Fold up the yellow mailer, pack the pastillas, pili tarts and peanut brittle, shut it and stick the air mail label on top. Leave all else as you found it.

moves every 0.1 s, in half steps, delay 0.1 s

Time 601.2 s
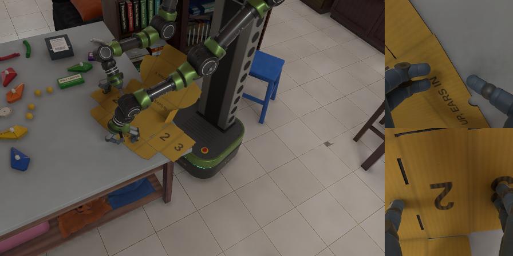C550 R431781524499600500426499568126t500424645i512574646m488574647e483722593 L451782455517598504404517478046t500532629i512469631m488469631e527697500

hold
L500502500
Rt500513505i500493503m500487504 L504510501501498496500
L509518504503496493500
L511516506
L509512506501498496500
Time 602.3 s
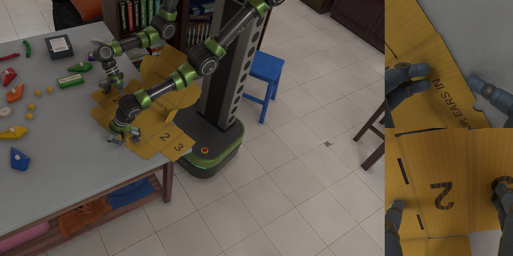C550 R431781524499600500426499568126t500425645i512573647m488574647e483722593 L452783456519598505405519476045t500531629i512469631m488469631e528698501

Ri500494502 L510508510
L510508510
L508508511t500502501
L508508511
Rm500488503 L509510512t500501501
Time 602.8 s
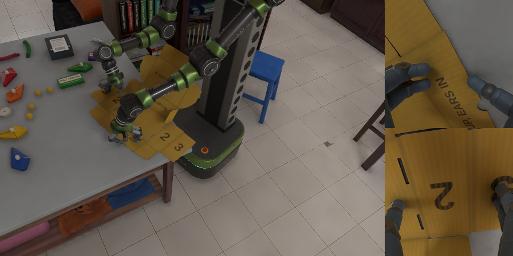C550 R431781524499600500427499568126t500425646i512573647m488574647e483722593 L454783457519598505405519476047t500533629i512469631m488469631e530700502

hold
Ri500494502 L506510511t500499501
L506510511
Ri500494502m500488504 Lt500498501
Lt500497501
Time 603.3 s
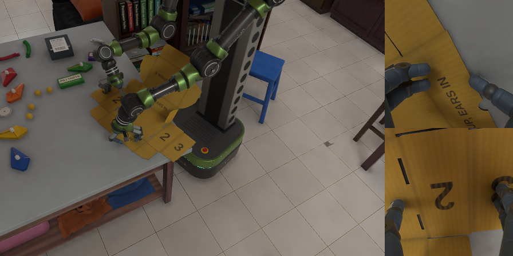C550 R431781524499600500427499568126t500425646i512574647m488574646e483722593 L454783458518598505405519475048t500534630i512469631m488469631e531701503

hold
Lt500496500
L506508511
L506506511t500495500
L506504511
L504502511t500494499
Rm500489505 L504502511
Rt500513504 L504500509t500493498
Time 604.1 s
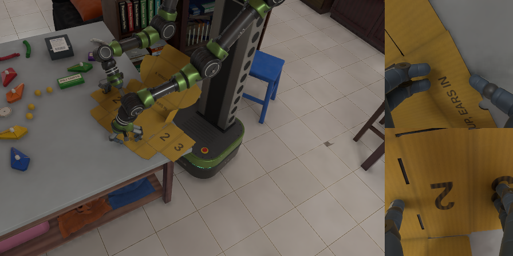C550 R431781524499600500426499568126t500425646i512574646m488574646e483722593 L454782458519598505405519475049t500535631i512469631m488469631e531702503

Ri500495502 L504498509t500492498
Rt500512504 L504498509
L504496509t500491497
hold
L504496511t500490497
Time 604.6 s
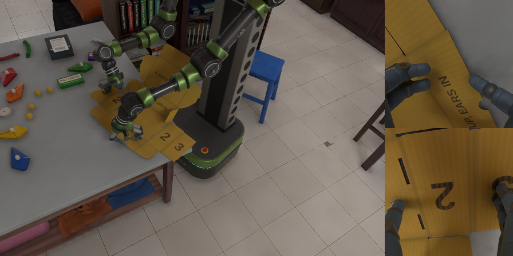C550 R431781524499600500426499568126t500426646i512574647m488574647e483722593 L454781458519598505405520475049t500535631i512469631m488469631e531702503

Rm500488503 L504496511t500491497
Rt500511504 L504496511t500491497
L502494510t500491497
L502494510t500492497
L504494511
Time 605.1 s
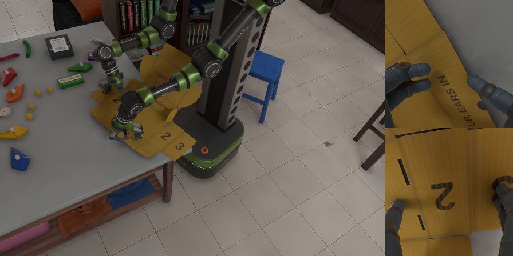C550 R431781524499600500426499567126t500425646i512574647m488574646e483722593 L455780458519598505405520475046t500532630i512469631m488469631e532703504

L504494511t500492497
L504494511
Rt500511504 L504492511
L504492511t500493497
Rm500488504 L504490511
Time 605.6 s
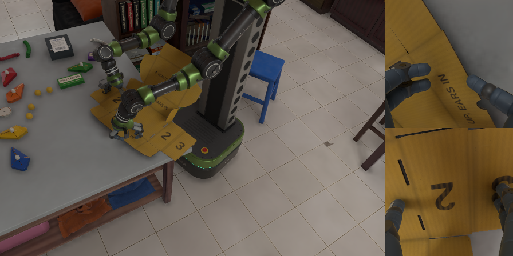C550 R431781524499600500426499567126t500425646i512574647m488574646e483722593 L455778458519598505405520475045t500531629i512469631m488469631e533704505

Rt500510504 L506490511
L503486505t500503501
L503488505t500506503
L503486505t500506502
L506484507500506502500
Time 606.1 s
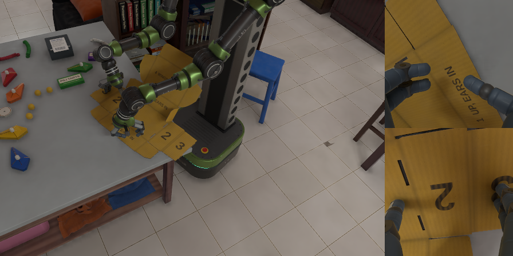C550 R431781524499600500426499568126t500425646i512574647m488574647e483722593 L456776460520598505405520476043t500529628i512469631m488469631e534705506

L507478507499510504500
L504472499499514504500
Ri500496502m500489504 L496472489499514504500
L483492479500506502500
L474522473500498498500
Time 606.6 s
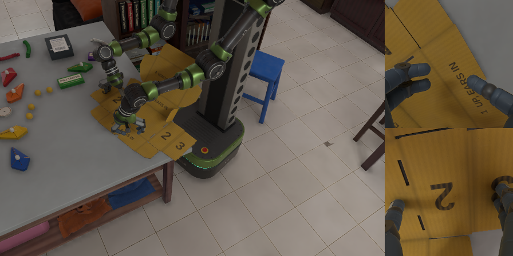C550 R431781524499600500426499568126t500425646i512574647m488574647e483722593 L457771460518598503403518483046t500532629i512469631m488469631e536707506

L470554472501490496500
L472570473501486494500
L480560482
Rt500510504
hold
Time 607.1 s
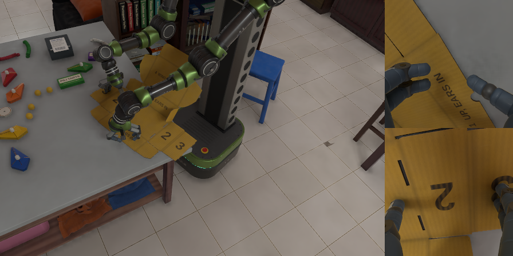C550 R431781524499600500426499568126t500425646i512574647m488574647e483722593 L452780456520598505405521477046t500532629i512469631m488469631e527696500

hold
Ri500497501
hold
L500504500
R503534504 L507512503500496500500
R503536504505508503500m500490504 L515520505
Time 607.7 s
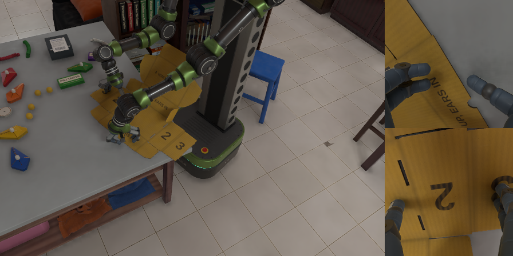C550 R431781524499600500426499568126t500425646i512574647m488574647e483722593 L452781455520598505405520477046t500532629i512469631m488469631e527696500

L520520510500494500500
L519514514
R501538504 L520510518
L519508521t500501501
L515508515
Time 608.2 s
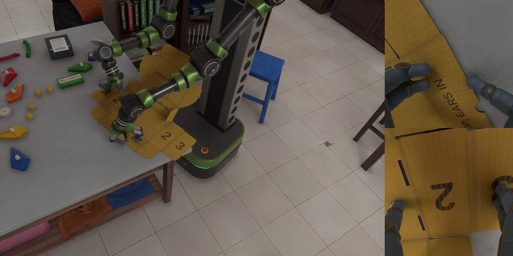C550 R431781524499600500426499568126t500425646i512574647m488574647e483722593 L455783458519598505405520474045t500531628i512469631m488469631e530700502

Rt500509503m500490503 L511508512
Lt500499501
Ri500497501 Lt500497501
hold
Lt500496500
Lt500495500
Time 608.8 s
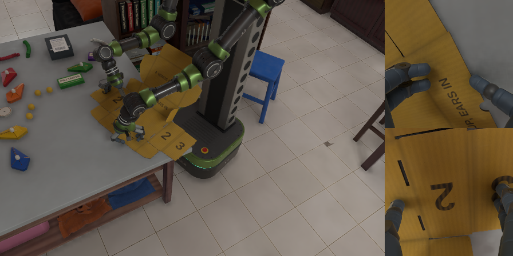C550 R431781524499600500426499568126t500425645i512574647m488574647e483722593 L456783458518598505406519473049t500535630i512469631m488469631e533704504

L504508509
Rt500509504 L506502511t500494500
Ri500498501 L506498511
L507494513t500492499
L505488513t500491498
L505484513t500490497
L505482513t500489497
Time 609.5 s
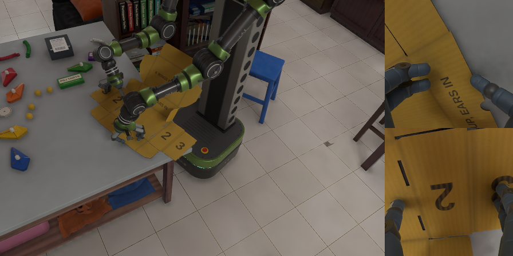C550 R431781524499600500426499568126t500425646i512574647m488574647e483722593 L457781458519598505406519473051t500537632i512469631m488469631e534704505

L505482515t500488496
L505488513t500488496
Lt500488496
R503536504505508503500 L504500511t500488496
Lt500488496
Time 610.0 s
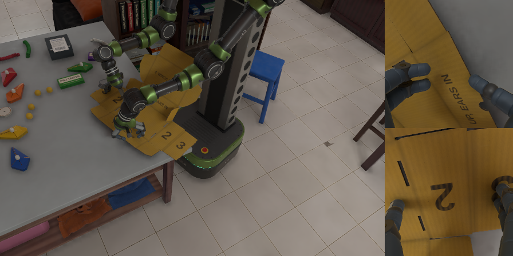C550 R431781524499600500426499567126t500425646i512574647m488574647e483722593 L457777459519598505406520472048t500534630i512469631m488469631e535706506

Lt500489496
Rt500510504
R501536506
hold
L504504509
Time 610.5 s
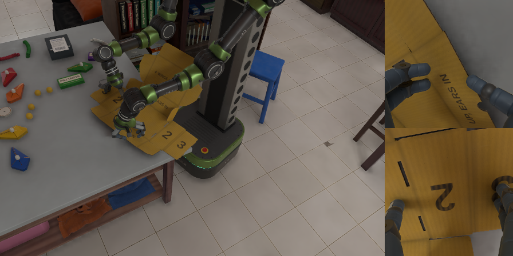C550 R431781523499600500426499567126t500425646i512574647m488574647e483722593 L457777459519598505406520473045t500531629i512469631m488469631e535706506

L507498515502502498500
Rt500510503 L512490520502500498500
L517482525t500492497
L521474530
L521470534t500493498
L524468536
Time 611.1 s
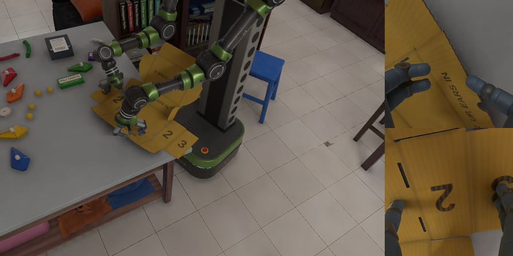C550 R431781523499600500426499567126t500424645i512574647m488574646e483722593 L459774461519598505406520472044t500530628i512469631m488469631e538708508

Rm500489504 L520470529502508500500t500494499
Rt500511505 L511474514500516502500t500495499
L494480491501520504500t500496500
L477492470501518506500t500497500
L465516458502504500500t500498500
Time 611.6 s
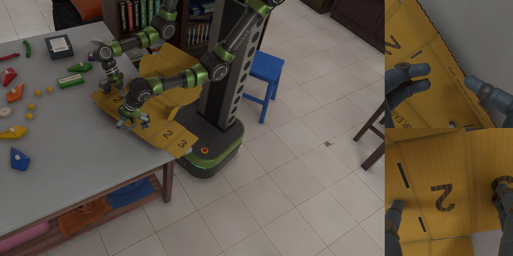C550 R431781524498600500426499567126t500424645i512574647m488574647e483722593 L461768464518598504404518478042t500528629i512469631m488469631e541711509

Rt500512504 L460548457503488493500t500502500
L466576466501482494500t500505501
L474586475t500505501
L487568486500492498500
Rm500488504 L493542493t500502500
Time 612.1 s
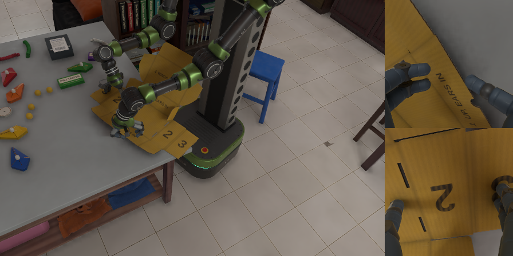C550 R431781523499600500426499567126t500424645i512574647m488574647e483722593 L455778457520598506406521473045t500531629i512469631m488469631e531701503

Rt500512505 Lt500501500
hold
hold
hold
L510502510
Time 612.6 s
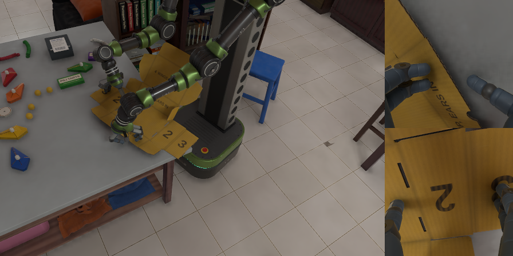C550 R431781524499600500426499567126t500424645i512574647m488574647e483722593 L455781457520598506406521472046t500532629i512469631m488469631e530700502

L519500521500498500500
Rt500513504 L524488526
L522472526500500500500
Ri500498500 L524456526498508502500
Rt500513505 L529448531499518506500
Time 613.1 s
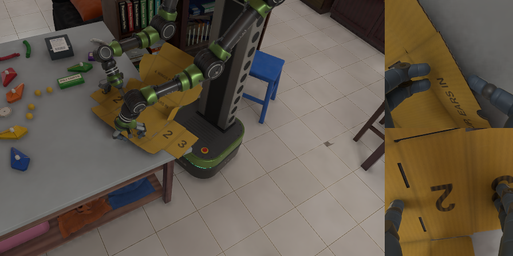C550 R431781523499600500426499567126t500425645i512574647m488574646e483722593 L458779460519598506406520472047t500533629i512469631m488469631e535706506

L536450535498530511500
Ri500498501 L541454541499538515500
L543466542497544517500
Rm500487504 L546476544500546518500t500497500
L552490544499542516500
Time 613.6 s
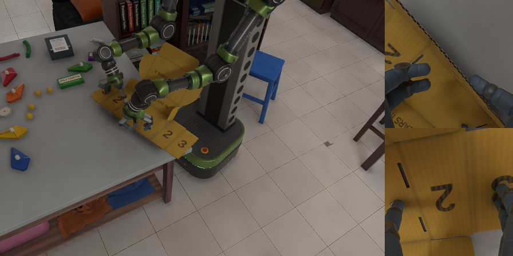C550 R431781523499600500426499567126t500425645i512574646m488574646e482722592 L465770467512599501401512491048t500534630i512469631m488469631e547715513

L561500540501536514500t500496499
L568512535502528510500
L576518529501520506500t500495499
Rt500514505i500498501 L578528521501514504500
L575532515t500496499
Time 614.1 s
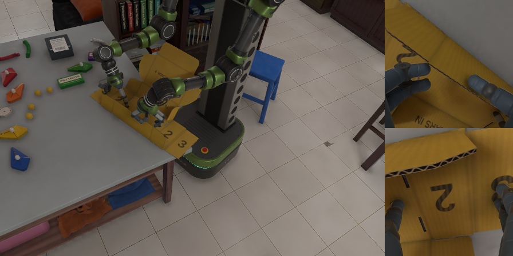C550 R431781523499600500426499567126t500424645i512574646m488574646e482722592 L478770474503600499401503512047t500533630i512469631m488469631e563722521

L557528509t500496499
Ri500498502 L535516501t500501503i500496504m500496504
L519482482502506498500t500502507i500495507m500495507
L515450462501510496500t500502506i500496504m500496504
Ri500498501m500487504 L513430442501516496500t500509515i500494510m500494510
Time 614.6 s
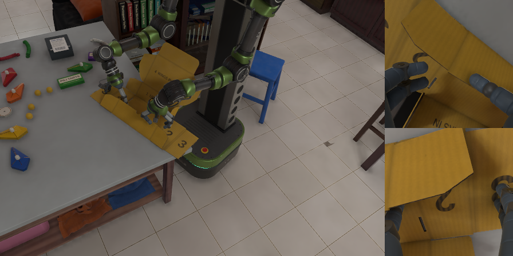C550 R431781523498600500426499567126t500425645i512574647m488574646e483721593 L485771474502600499401502515055t500537634i512464636m488465636e569724524

Rt500514505 L512424428500520498500t500518513i500488509m500488509
L512440418500522498500t500522509i500478508m500478508
L512462410499524496500t500526501i500473504m500472504
Ri500498500 L512478401499526496500t500520499i500479502m500478502
L511488398499528496500t500513497
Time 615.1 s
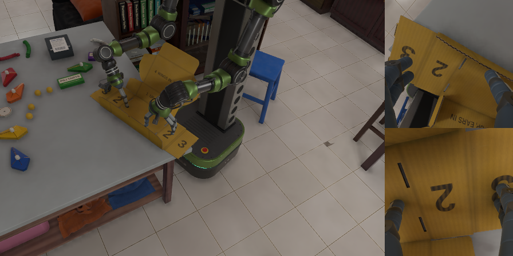C550 R431781523498600500426499567126t500425645i512574647m488574646e483722593 L488759459504600499405504529121t500571648i512433647m488433647e562720514

L511492396499528496500i500493500m500493500
L511494398499526496500t500501499
L511500404499526496500i500498499
L513508414497524496500
Rt500515505 L511524434497520496500m500501500
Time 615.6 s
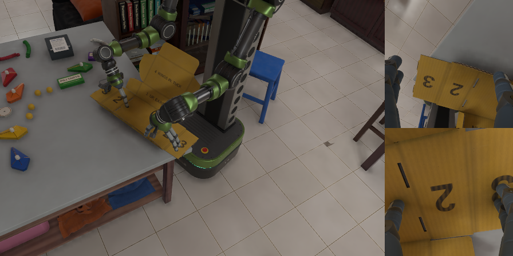C550 R431781523499600500426499567126t500425645i512574646m488574646e483722593 L491758441505600498411506544126t500575646i512426647m488425647e557715502

Rm500487505 L507538456498516498500
Ri500498501 L505552476500512498500
R501536506 L503562487500510498500
Rt500514505 L505566493498508498500
L503566495498508498500
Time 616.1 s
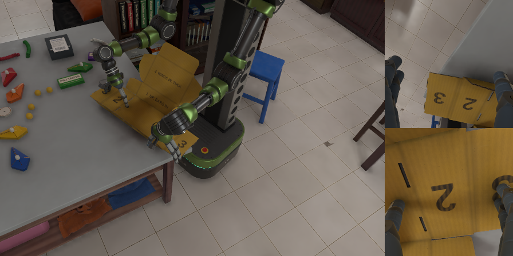C550 R431781523499600500426499567126t500425646i512575646m488575647e483722593 L493766434506600496415507553126t500575646i512426646m488426647e555711496

L504550497
Ri500497501
Rm500486504 L500514498
hold
Ri500497502
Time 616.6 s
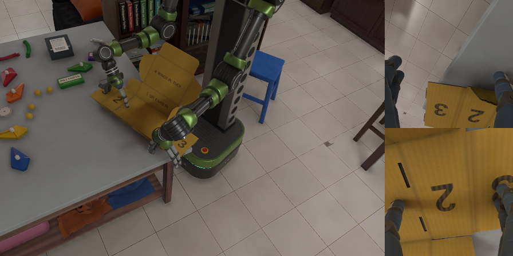C550 R431781523499600500426499567126t500425645i512574646m488574647e483722592 L494773433507600495417508555126t500575646i512426646m488426647e555711495

Rt500514505
hold
hold
Ri500496501 L496502501
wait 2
L523490522500502500500
L551480547
Rm500486505 L566478574
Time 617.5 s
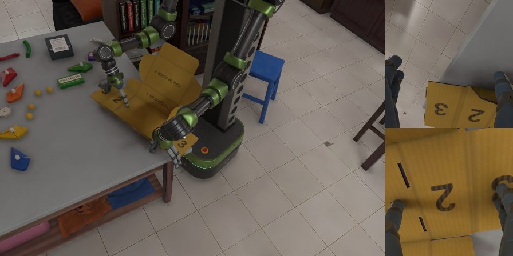C550 R431781523499600500426499567126t500425645i512574646m488574646e483722593 L495773435507600495417508556126t500575646i512426646m488426647e555712496

L564484593
L536496607
L505506611
L464510603
L432512588t500500499
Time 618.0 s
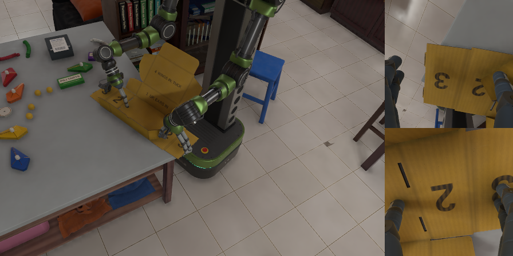C550 R431781523499600500426499567126t500425645i512574646m488574647e482722592 L503770452506600495417508556126t500575646i512426646m488426647e566721512

L409514562
L399516535
L400520510t500503499
L409524494t500503499
Ri500496502 L434520489
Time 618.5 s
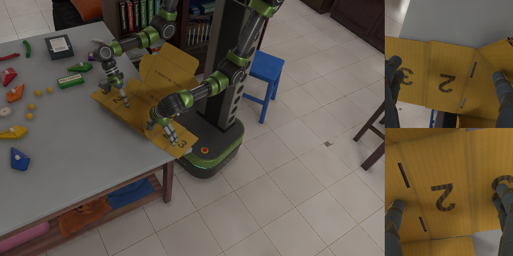C550 R431781523499600500426499567126t500425645i512574646m488574647e483722592 L486774462507600495418508556126t500575645i512426646m488426647e559719513

L467508490500500500500t500502499
Rm500485504 L518484496
L563460499
Rt500514505 L597452486
L613452475t500500501
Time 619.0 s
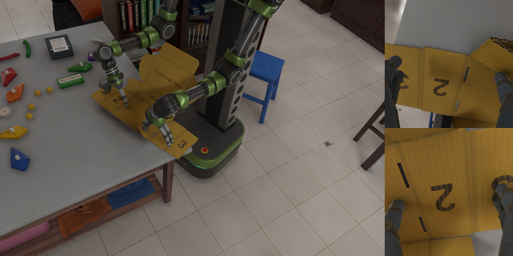C550 R431781523499600500426499568126t500425645i512574647m488574646e483722593 L489770461506600495418508556126t500577644i512426646m488426647e561720513

L615456474t500499501
R503532505 L608460488
R506508511504502501500i500496501 L575464519502502500500
R508480517504498501500 L533474550505504503500t500499500
R505458525504494501500 L484494571507506507500
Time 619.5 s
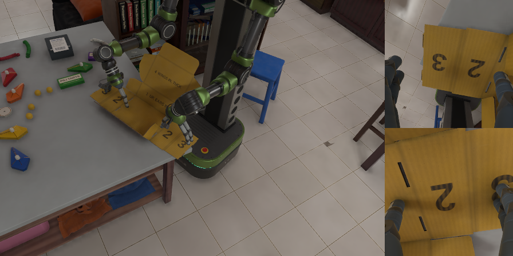C550 R431780524499600500426499567126t500426646i512573647m488572647e483722593 L506763459506600495418507556126t500576645i512426646m488426647e569723517

R496442540503490504500t500511504m500491503 L453516577508508509500
R476442562500488508500t500502501i500502499m500504499 L451552557506512507500
R456456585496488511500t500491497i500503499m500511497 L464582534503514505500
R439474600497488513500t500488495i500503499m500512496 L482594514
R431484608497488515500 L493590504
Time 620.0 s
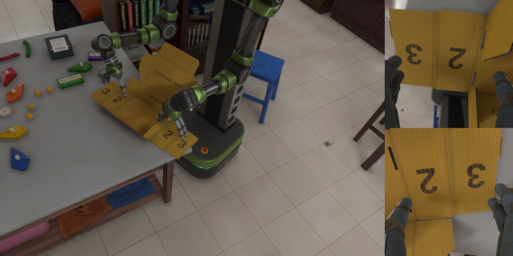C550 R427772533495600499422497562121t500432649i512573647m488568649e485723596 L499770470502600499422502562126t500575645i512426646m488426647e571724522

R435488609495488515500t500495498 L498580500500502500500
R445490609493488518500 L500570502
R479494604492488520500 L500550502
R513500603490486522500
R547508597490484522500 Li500500501
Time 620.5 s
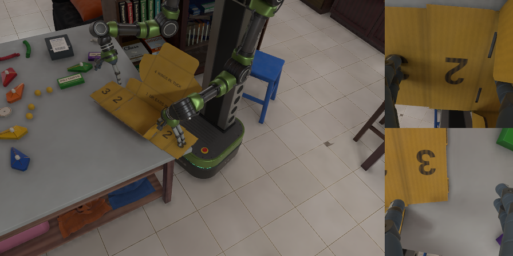C550 R418770556483598493417490555126t500425646i512573647m488573646e490725605 L498781470500600499423501563126t500576645i512425646m488425646e571724521

R568508584490482522500 L504532501499500496500
R594508548493480516500 Li500501501
R607508513496478509500 Lt500499501i500502501
R588506490 Lm500502501
R554504487500490500500 Lt500499501
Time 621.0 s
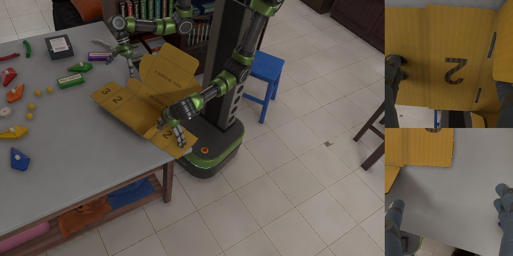C550 R434771565475596485412484545126t500425646i512573647m488573646e510726614 L498781470500600499423501563126t500576645i512425646m488425646e571724521

Li500502501m500503501
hold
Li500502501
Li500503501
hold
Lt500498501
R497502496
R497504495 Lm500503502
Lm500504502
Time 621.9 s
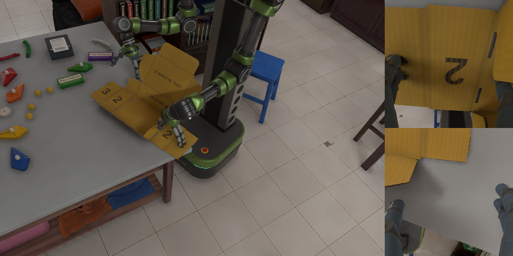C550 R437771564475596485411484544126t500425646i512573647m488573646e512726615 L498781470500600499423501563126t500576645i512425646m488425646e571724521

R497504495
Li500504501
hold
Li500504502
Lt500497501
Lm500505502
R501500496 L502532500 B499498502
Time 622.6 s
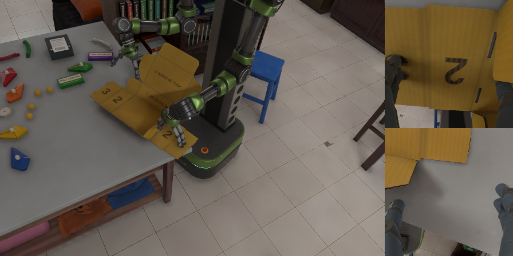C550 R436772564475596485412484544126t500425646i512573647m488573646e512726615 L498781470500600499423501563126t500576645i512425646m488425646e570724521

R503500495500502500500 L501532496499502496500 B499495505
R505500495500504500500 L501532494499504496500t500497502 B498492508
R507502496 L498532490499504496500 B497489510
R509502496500506500500 L498532488499504496500t500496502 B496487512
R511502496500506500500 L495532487499504496500 B496486513
